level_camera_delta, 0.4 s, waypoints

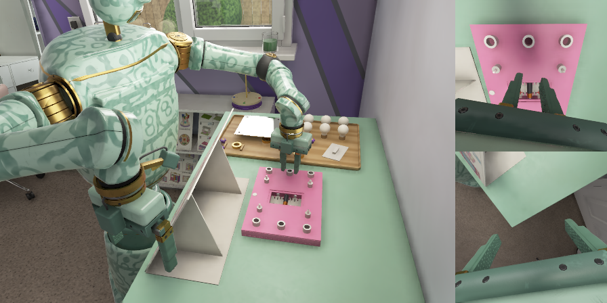R -168 418 374, 1 100 0, 85 0 -52, 110. L 151 607 835, 0 100 -2, 89 -1 -46, 30. Base. Camera 700, -4 54 84, 100 7 0

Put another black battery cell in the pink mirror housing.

L539499617501554499500 B500500500
